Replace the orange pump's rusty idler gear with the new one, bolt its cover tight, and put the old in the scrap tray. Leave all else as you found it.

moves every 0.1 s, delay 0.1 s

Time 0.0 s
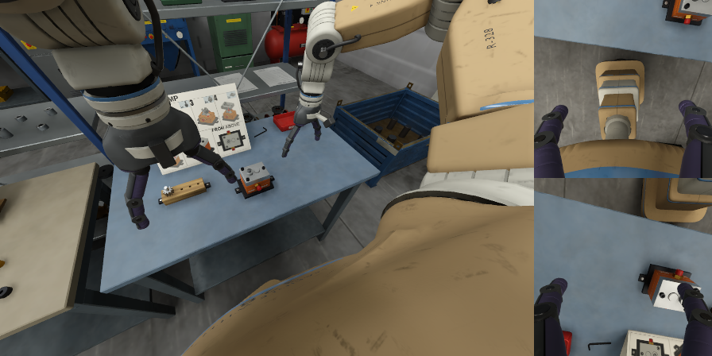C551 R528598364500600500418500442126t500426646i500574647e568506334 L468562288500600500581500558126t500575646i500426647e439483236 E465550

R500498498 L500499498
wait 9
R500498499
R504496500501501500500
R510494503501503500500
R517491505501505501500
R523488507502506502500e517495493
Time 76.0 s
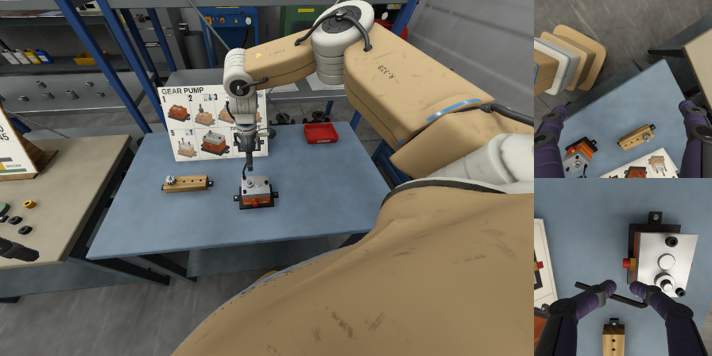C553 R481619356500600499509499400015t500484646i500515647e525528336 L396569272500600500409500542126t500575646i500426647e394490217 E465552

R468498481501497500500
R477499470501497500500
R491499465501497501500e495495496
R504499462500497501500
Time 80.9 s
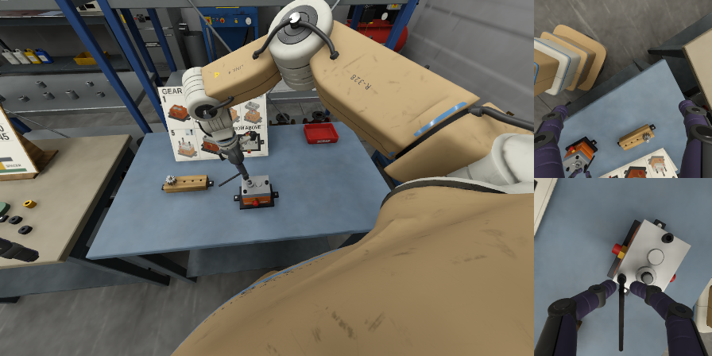C553 R478620345516598508551498414013t500485646i500515647e514525329 L396569272500600500409500542126t500575646i500426647e394490217 E465552

Rt500505500i500495500
Rt500505500i500495500
Rt500505500i500495500
Rt500501500i500497500
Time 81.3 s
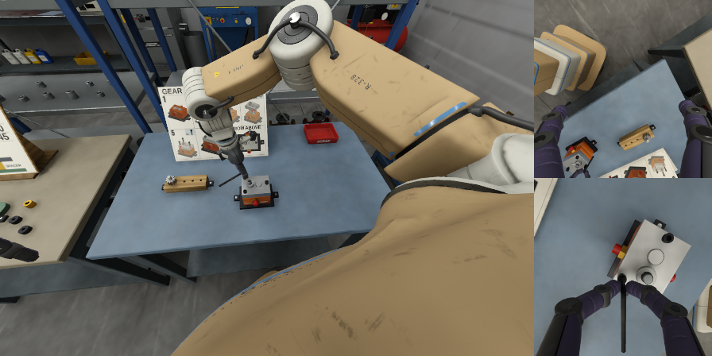C553 R478620345516598508551498414003t500490647i500510647e514525329 L396569272500600500409500542126t500575646i500426647e394490217 E465552

Rt500510495i500485493
Rt500519489i500471483
Rt500527483i500463473
hold
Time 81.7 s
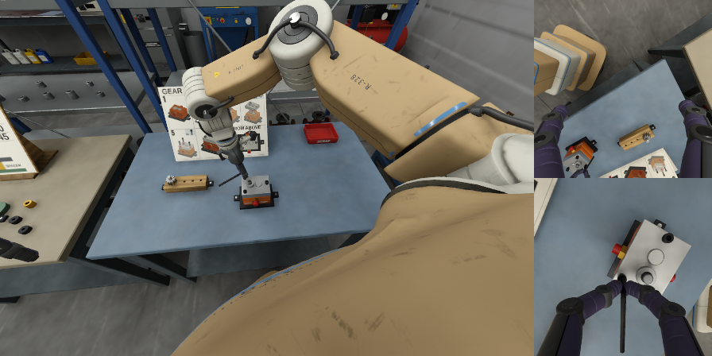C553 R478620345516598508551498414000t500492645i500508646e514525329 L396569272500600500409500542126t500575646i500426647e394490217 E465552

Ri500463474
Rt500525485
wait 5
R504498501495500507500
R506498502492500512500
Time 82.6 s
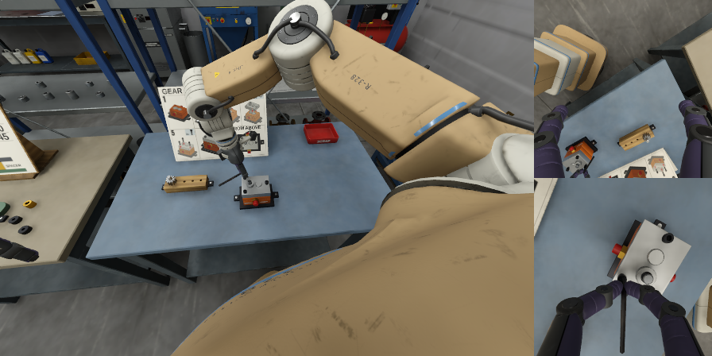C553 R478620346512599505551498414000t500492645i500508646e518525332 L396569272500600500409500542126t500575646i500426647e395490217 E465552

R505497501494500509500
R503496500
R501495499
R501493499
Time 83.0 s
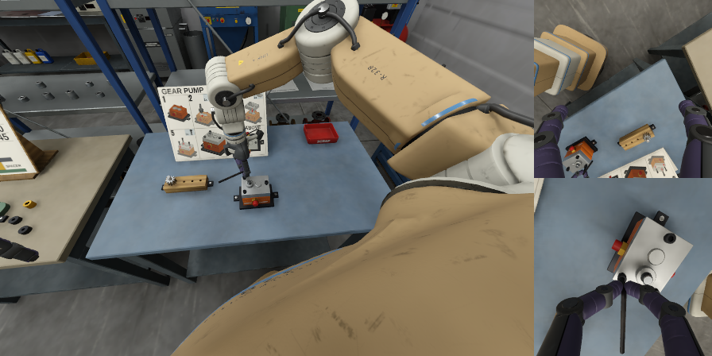C553 R479619346504600499551497414000t500492645i500508646e524525335 L396569272500600500409500542126t500575646i500426647e394490217 E465552

R501490499
R501488498
R501486498
R501486499
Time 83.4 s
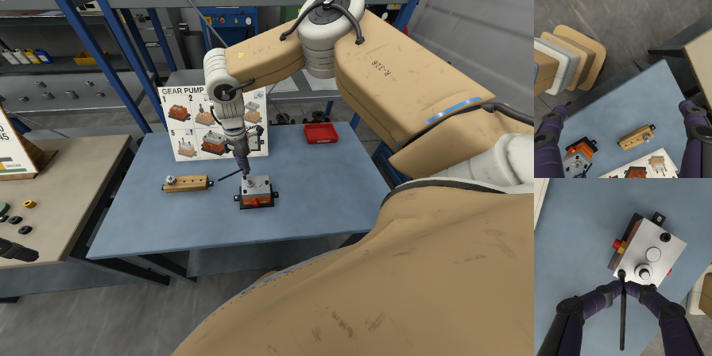C553 R479614346504600499551497414000t500492645i500508646e525522335 L396569272500600500409500542126t500575646i500426647e394490217 E465552

R502491499
R501496499
hold
hold
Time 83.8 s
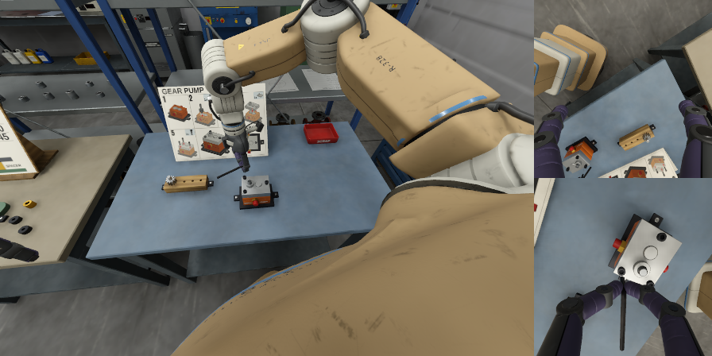C553 R479612346504600499551497414000t500492645i500508646e525521335 L396569272500600500409500542126t500575646i500426647e394490217 E465552

R502500492499510501500
R503501484499521501500
R504501477498530501500
R504502473497535501500
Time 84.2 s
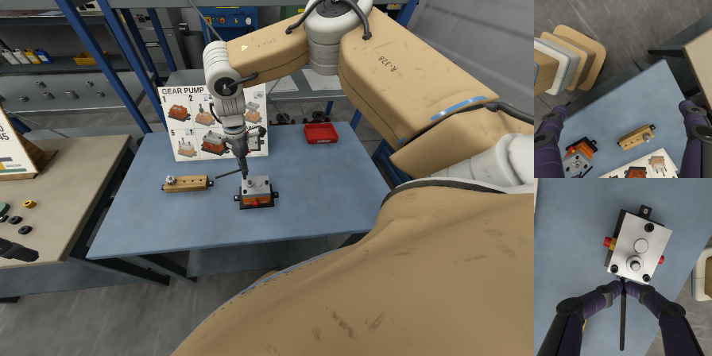C553 R479613340502600497526496403000t500492645i500508646e528523336 L396569272500600500409500542126t500575646i500426647e394490217 E465552

R504501476497532501500e509506505
R503501481497525501500e506498502
R502500489498514500500
R501499496499505500500
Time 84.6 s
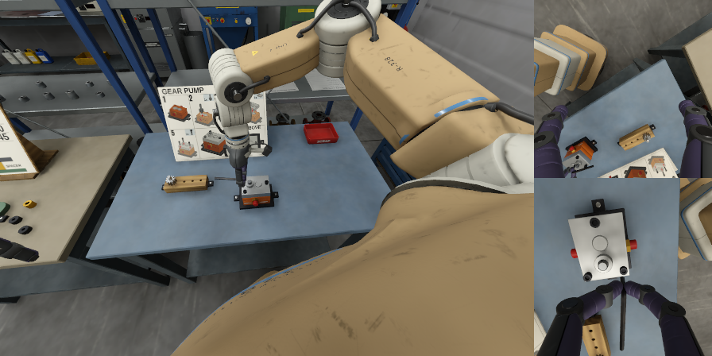C553 R480614332499600493489493401000t500492645i500508646e531523338 L396569272500600500409500542126t500575646i500426647e394490217 E465552

hold
hold
hold
R502500499500506500500
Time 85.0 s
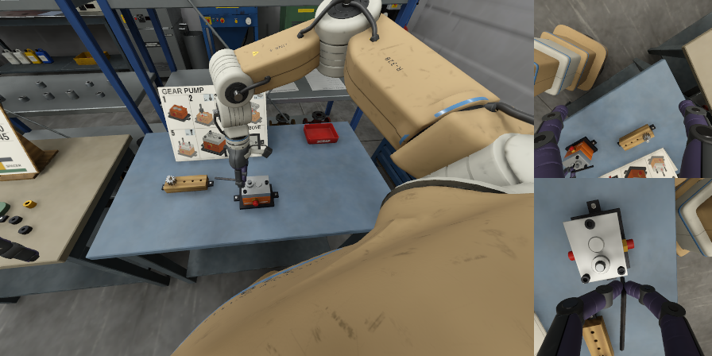C553 R480614332499600493486493401000t500492645i500508646e531523338 L396569272500600500409500542126t500575646i500426647e394490217 E465552

R501502499500519500500
R501504499501526500500
R502505499501517502500
R502504498502505504500
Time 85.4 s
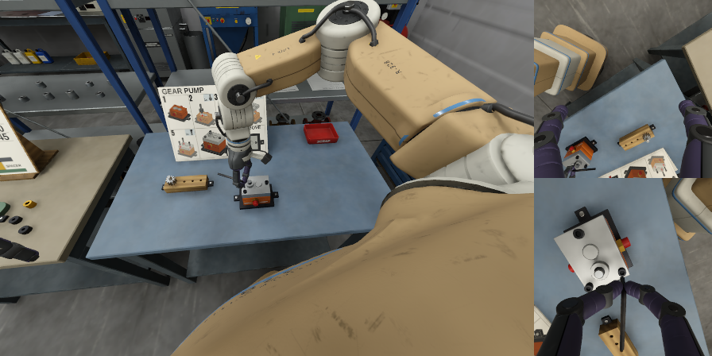C553 R480616332496600494461493408000t500492645i500508646e533527339 L396569272500600500409500542126t500575646i500426647e394490217 E465552

R502504498502501505500
R503504498502500506500
R503504498503499507500
R503504498504499508500
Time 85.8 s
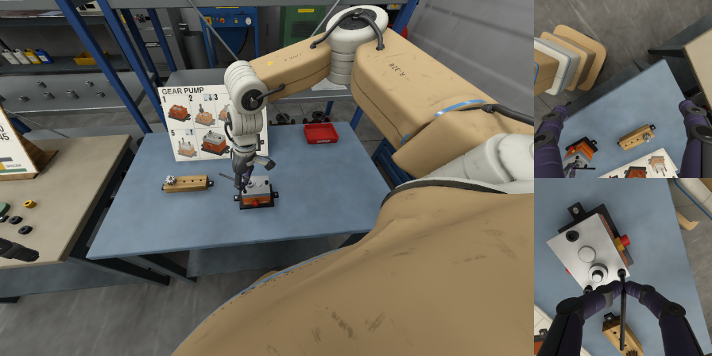C553 R481619332487599498461493408000t500492645i500508646e539529341 L396569272500600500409500542126t500575646i500426647e394490217 E465552

R504504498505500511500
R504503498505500512500
R503502498503500508500
R502501498
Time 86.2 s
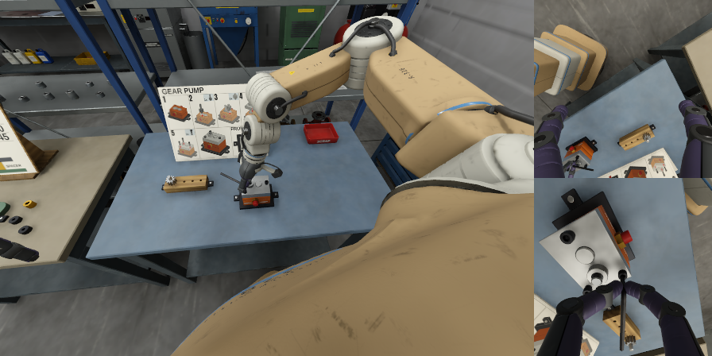C553 R481621331473596504462493408000t500492645i500508646e547532343 L396569272500600500409500542126t500575646i500426647e394490217 E465552

hold
R501500499
R501501499499500499500
R502501498499500497500
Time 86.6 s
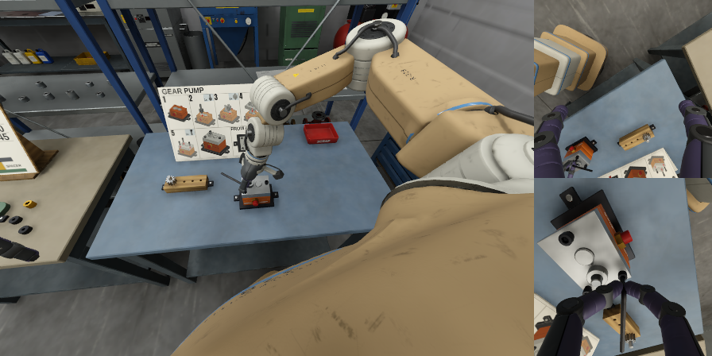C553 R482621331473596504462493408000t500493645i500508646e548532343 L396569272500600500409500542126t500575646i500426647e394490217 E465552

R501501499498500495500
R499500500497500494500
R498500500497500492500
R497500501497500490500
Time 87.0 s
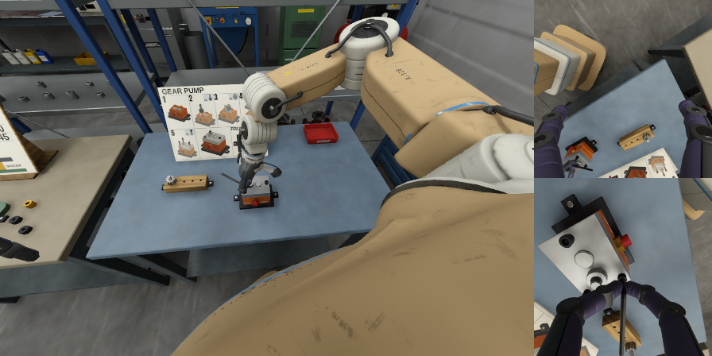C553 R482622331482598500461493408000t500493645i500508646e542531342 L396569272500600500409500542126t500575646i500426647e394490217 E465552

R497501501496500490500
R497501501496500492500
R498501500498500494500
R499500499499500496500
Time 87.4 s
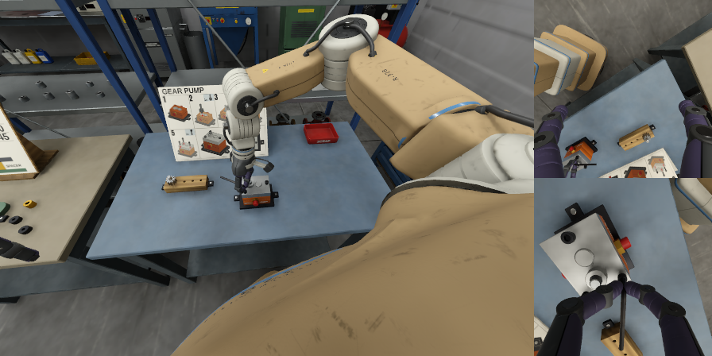C553 R480622332494600495460493408000t500493645i500508646e534531340 L396569272500600500409500542126t500575646i500426647e394490217 E465552

hold
R501500499500500499500
hold
hold
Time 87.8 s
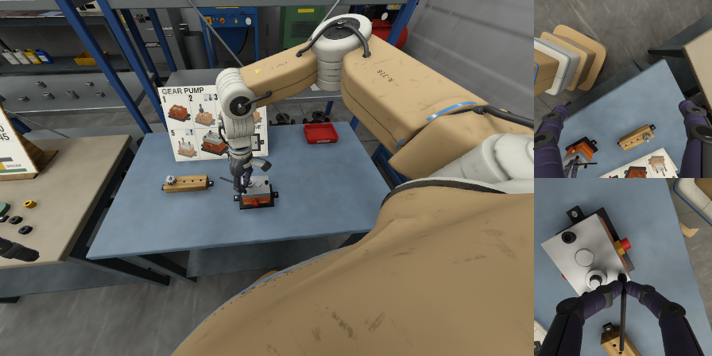C553 R480622332497600494460493409000t500492645i500508646e532531339 L396569272500600500409500542126t500575646i500426647e394490217 E465552

R501499499
hold
hold
hold
R501499499
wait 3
Rt500521488i500467478
Rt500509496i500485493
Rt500499500i500501500
Rt500497500i500503500
R501499499t500496500i500504500
Rt500494500i500505500
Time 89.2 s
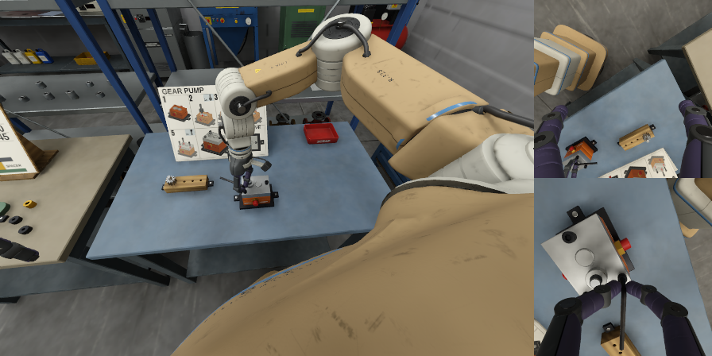C553 R480622332497600494460493408005t500489645i500511646e532531339 L396569272500600500409500542126t500575646i500426647e394490217 E465552

Ri500505500
Ri500503500
hold
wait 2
R507496496503500499500
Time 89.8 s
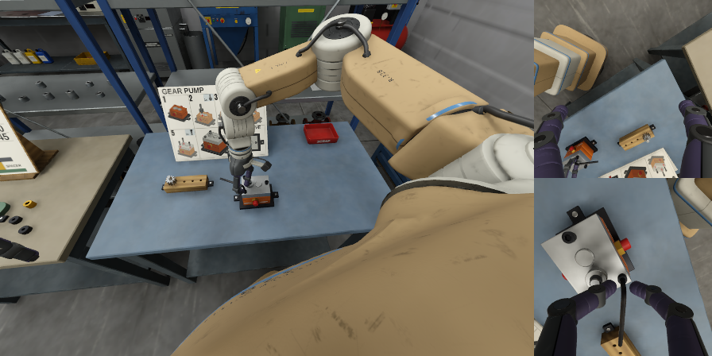C553 R480622332497600494460493408014t500484646i500515646e532531339 L396569272500600500409500542126t500575646i500426647e394490217 E465552

R515493492506500497500e499490498
R518494492505500498500e503487499
R518497495502500499500e507493501
R516498503e511497503
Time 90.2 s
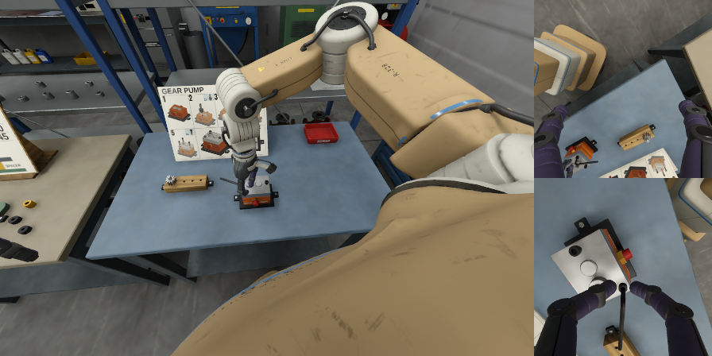C553 R486620330499600501460500408014t500484646i500515646e534526340 L396569272500600500409500542126t500575646i500426647e394490217 E465552

R514499511
R505499519
R495499526
R483498524
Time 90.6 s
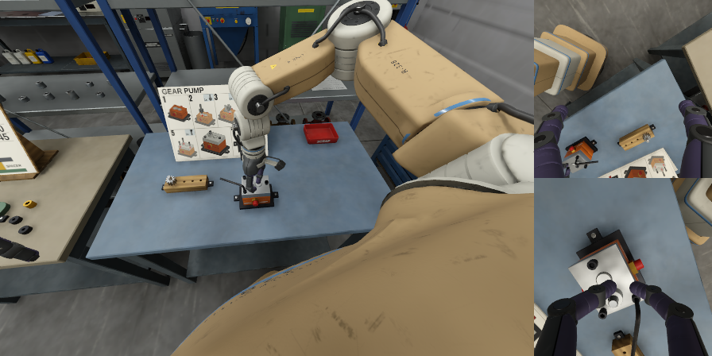C553 R489620336500600500460500408014t500484646i500515646e537526340 L396569272500600500409500542126t500575646i500426647e394490217 E465552

R474498516
R471499506
R472499497
R477498491
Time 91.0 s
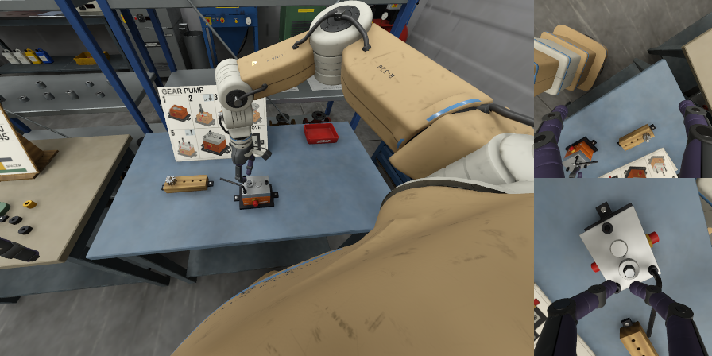C553 R479620342500600500460500408014t500484646i500515646e526528336 L396569272500600500409500542126t500575646i500426647e394490217 E465552

R481498487
R487499482500499500500
R490499476500498500500
R497499471500498501500i500502501
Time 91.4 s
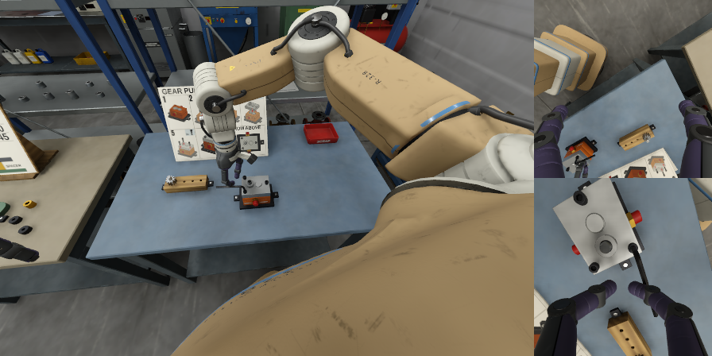C553 R471620336500600500461500408013t500484646i500514646e519528333 L396569272500600500409500542126t500575646i500426647e394490217 E465552

R505499468500498501500i500502501e499498499
R517499470500497500500i500502501
R528498475500497500500i500501500
R535499486500497500500
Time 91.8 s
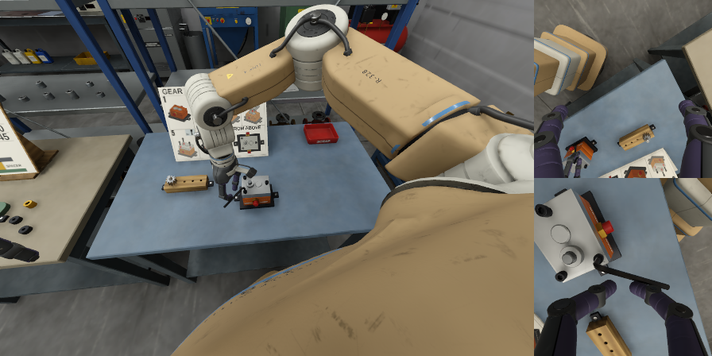C553 R475620323500600501465500406015t500484646i500516647e523527335 L396569272500600500409500542126t500575646i500426647e394490217 E465552

R538499500499497499500
R534499514499497499500t500499501
R527499526500497500500t500499501
R514499533500497500500i500499500
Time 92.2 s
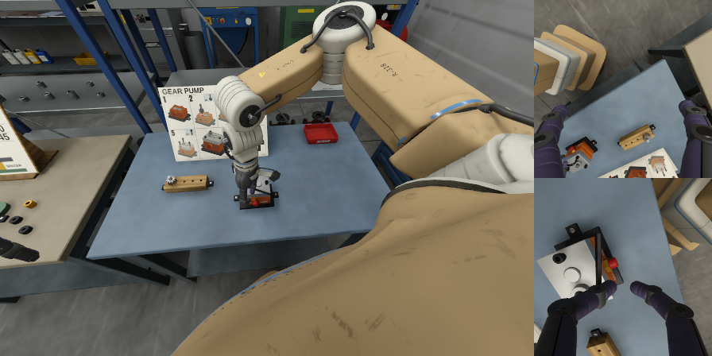C553 R489620326500600500469500405015t500484646i500516647e536527340 L396569272500600500409500542126t500575646i500426647e394490217 E465552

R501498535500497500500
R486498532500497499500
R474498525500497499500e473499492
R466498511501497500500e465499488
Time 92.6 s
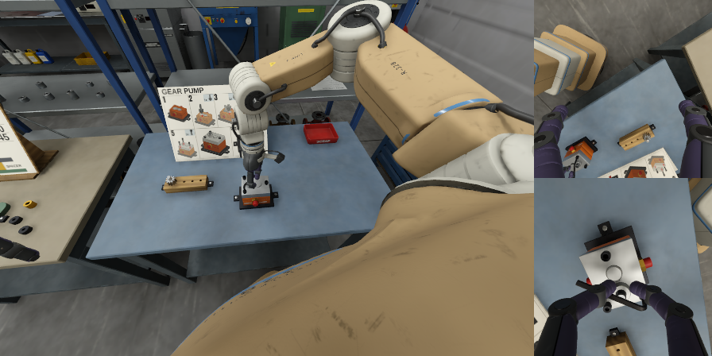C553 R486620340500600499474499404015t500484646i500515647e533527339 L396569272500600500409500542126t500575646i500426647e394490217 E465552

R464498497501497501500
R468498484501498501500
R476498473501498500500i500501500
R488499465501497500500
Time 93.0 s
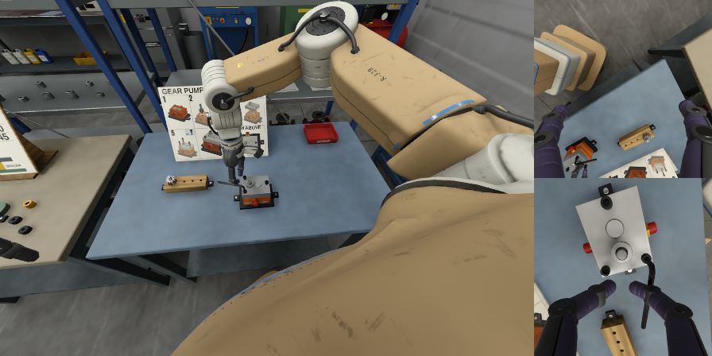C553 R472620338500600500478500403014t500484646i500514646e520527333 L396569272500600500409500542126t500575646i500426647e394490217 E465552

R501499462500497501500
R516499467500497501500
R528499475500497500500
R535499487499497500500
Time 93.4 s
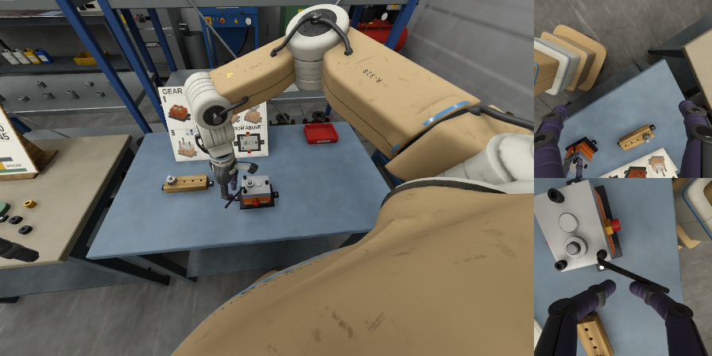C553 R475620323500600501482501402015t500484646i500515646e523527335 L396569272500600500409500542126t500575646i500426647e394490217 E465552

R538498499499497500500e528496511
R534499513499497499500
R526499525499497499500
R514499533
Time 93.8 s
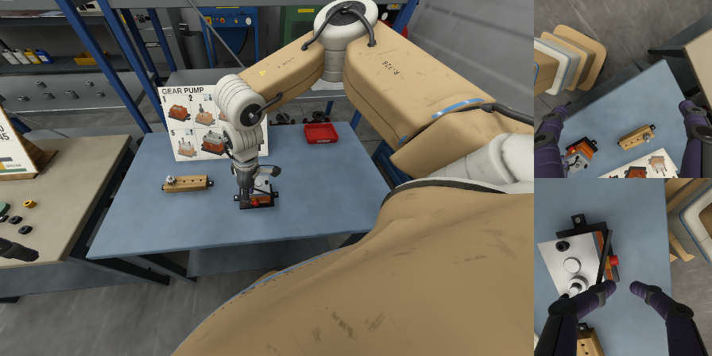C553 R489620325500600500487500401015t500484646i500516646e536526340 L396569272500600500409500542126t500575646i500426647e394490217 E465552

R501498535500498500500
R497498524501498500500
R499498508501499500500
hold
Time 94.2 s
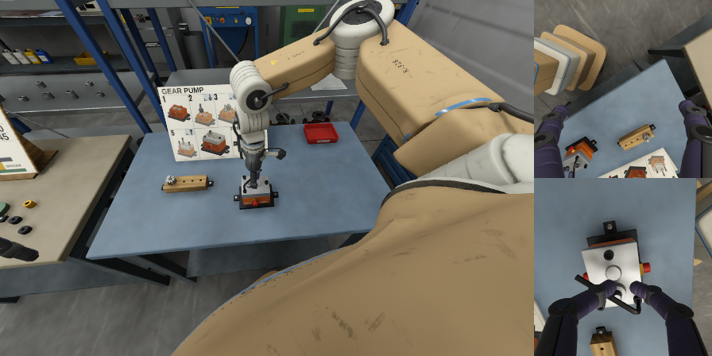C553 R490619337500600500490500401015t500484646i500516646e538526340 L396569272500600500409500542126t500575646i500426647e394490217 E465552

hold
hold
hold
R486499509500499500500
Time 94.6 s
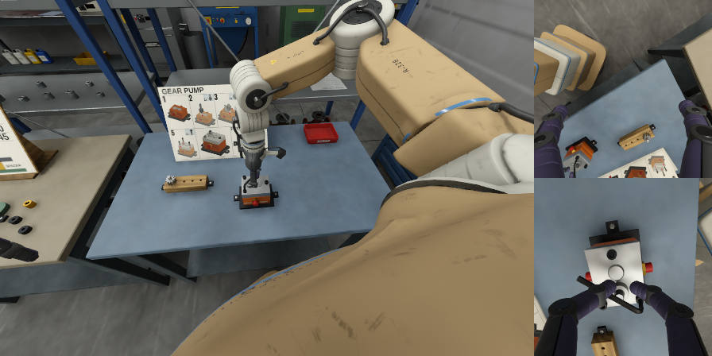C553 R490619338500600500490500401015t500484646i500516646e538526341 L396568272500600500409500542126t500575646i500426647e394490217 E465552

R472499516500498500500
R465499509500497500500
R465499495500497500500
R469498481501497500500
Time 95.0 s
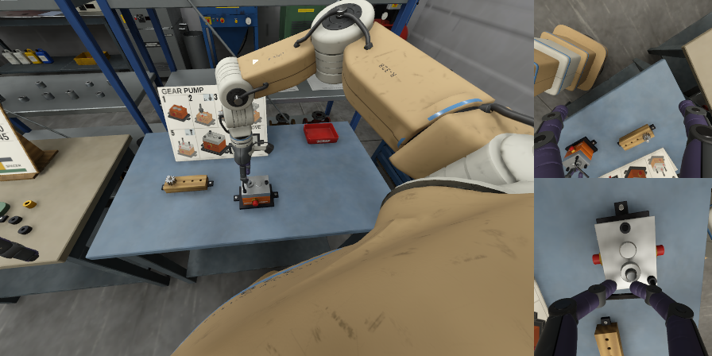C553 R478619342500600499493499400015t500484646i500516646e525527336 L396569272500600500409500542126t500575646i500426647e394490217 E465552

R478498471501497501500
R491498464501497501500
R504499463500497500500e497497498
R518499468500497500500
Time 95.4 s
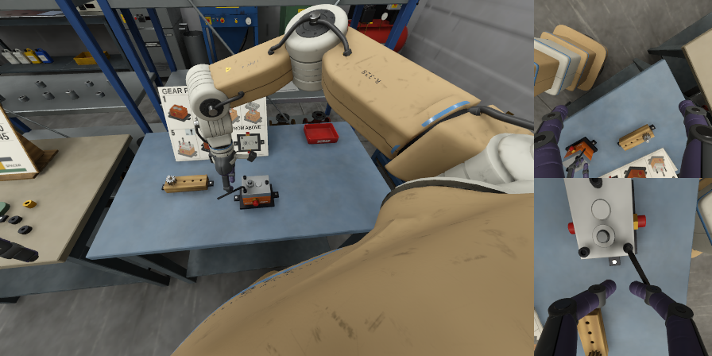C553 R471619329500600501498501400015t500484646i500515646e520527333 L396569272500600500409500542126t500575646i500426647e394490217 E465552

R529499476500497500500
R536499489499497500500
R538499503499497500500
R534499517
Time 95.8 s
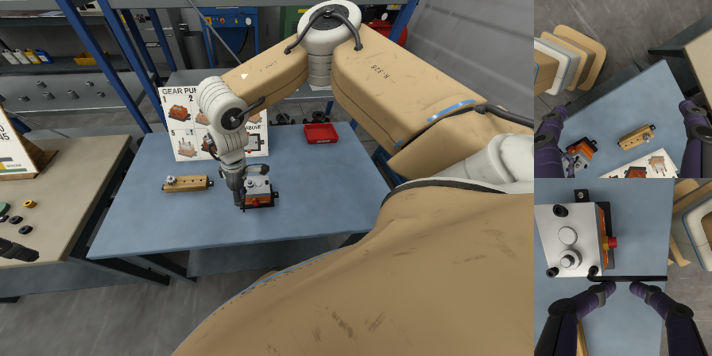C553 R483619321500600501502501400015t500484646i500515646e530526338 L396569272500600500409500542126t500575646i500426647e394490217 E465552

R526498527499498499500
R511498533499497499500
R497499535500497500500
R483499531501497500500
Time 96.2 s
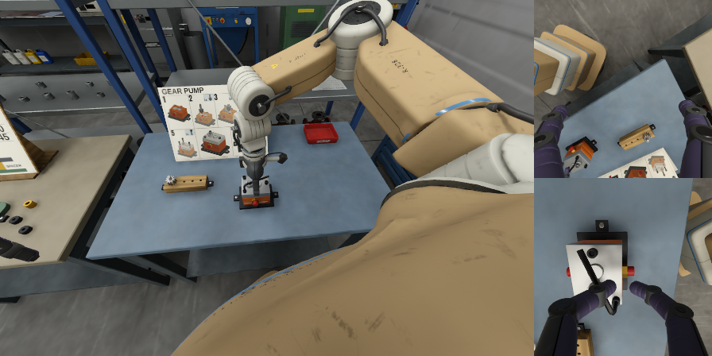C553 R490619336500600499507499400015t500484646i500516646e538526341 L396569272500600500409500542126t500575646i500426647e394490217 E465552

R473498522501497500500
R466498508501497500500e466499488
R464498495501497500500
R468498482501497500500
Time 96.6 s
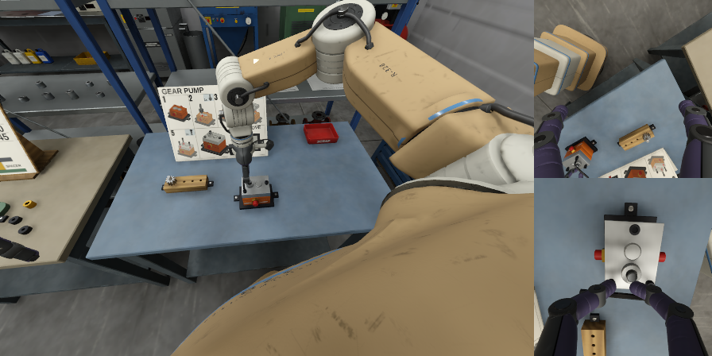C553 R478619342500600500511500401015t500484646i500516646e525526335 L396569272500600500409500542126t500575646i500426647e394490217 E465552

R478499471501497500500
R491498464501497501500
R504498462500497501500
R519499468500497501500
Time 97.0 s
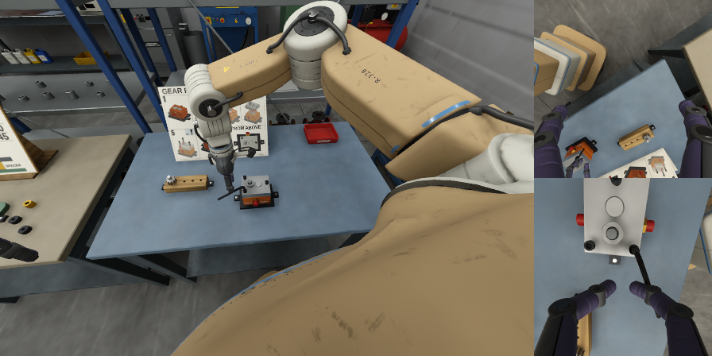C553 R470619329500600501516501401015t500484646i500515646e520526333 L396569272500600500409500542126t500575646i500426647e395490217 E465552

R530499476500497500500
R536499490499497500500
R537499503499498500500
R532499515499498499500e530496511
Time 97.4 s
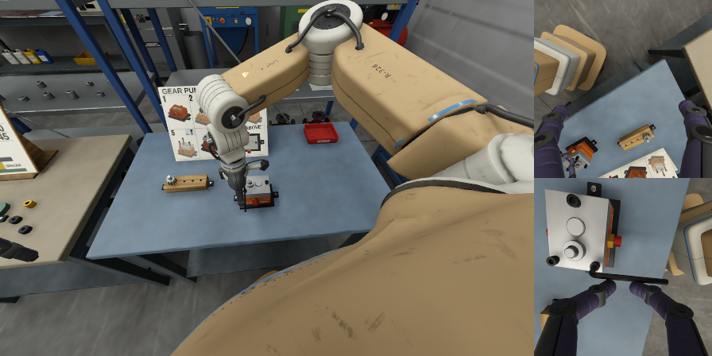C553 R483619322499600501520501402015t500484646i500515646e530526338 L396569272500600500409500542126t500575646i500426647e394490217 E465552

R525499523499497499500
R514499527500497499500
R504498529500498500500
R495498526500498500500t500500499
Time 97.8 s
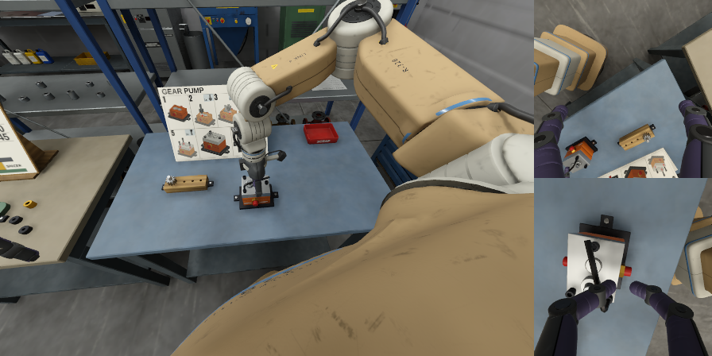C553 R491619332500600500524500403015t500484646i500516646e539525341 L396569272500600500409500542126t500575646i500426647e394490217 E465552

R488498522
R484499516501498500500
R483499511
R483498506501499500500t500500501
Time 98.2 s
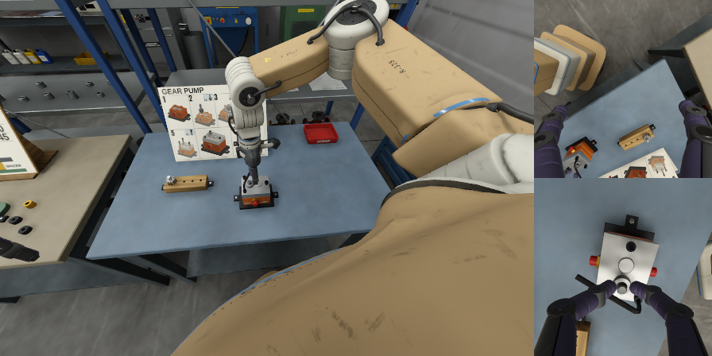C553 R486619341500600500527500404015t500484645i500516646e533526339 L396569272500600500409500542126t500575646i500426647e394490217 E465552

R483498502501499500500
R483499498500498501500
R483499495
R484498493501499500500
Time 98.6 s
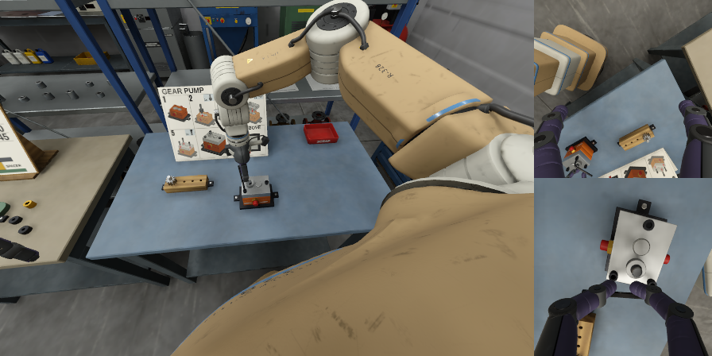C553 R478619342500600499529500404015t500484646i500516646e526527336 L396569272500600500409500542126t500575646i500426647e394490217 E465552

R486498491501499500500
R489499489
R492499488
R494499488
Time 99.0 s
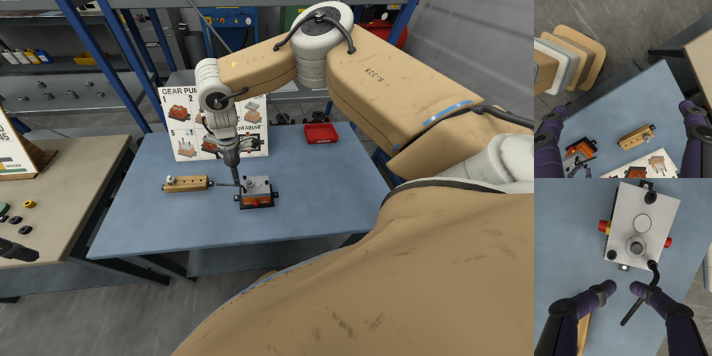C553 R472619339500600500530500405015t500484646i500516646e521527334 L396569272500600500409500542126t500575646i500426647e394490217 E465552

R496499488
R497498488
R499498490
hold
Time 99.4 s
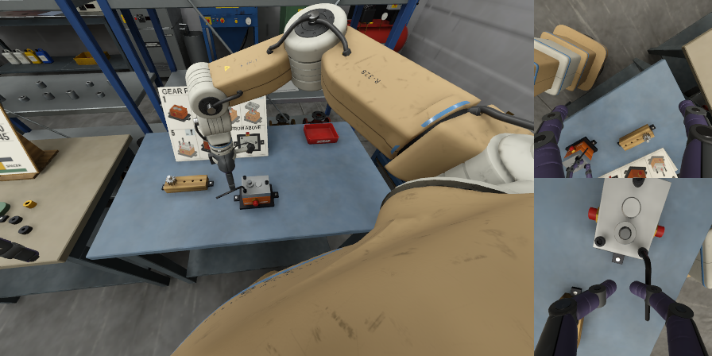C553 R469619333500600500530500405015t500484646i500516646e519527333 L396569272500600500409500542126t500575646i500426647e394490217 E465552

R501499498
hold
hold
R502491499
R504484499500499499500
